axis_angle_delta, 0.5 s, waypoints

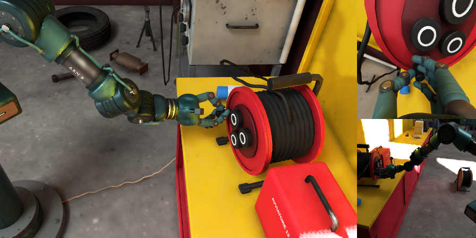R 697 562 840, 53 80 -27, 43 -53 -73, 7, tips 0 -12 141, 35 -1 144, 12 9 146, -12 19 149, -35 -1 144. Camera 1046 -59 1501, -45 55 -71, 75 66 3

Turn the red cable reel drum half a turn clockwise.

position: 0.9 -0.5 6.0; rotation: 0.52 0.81 -0.27 30.4; gripper: 0.1; thumb: 0.0 0.6 -0.1; index: 0.0 0.0 0.0; middle: 0.0 -0.7 -0.3; ring: 0.0 -2.0 -0.9; little: 0.0 0.0 0.0
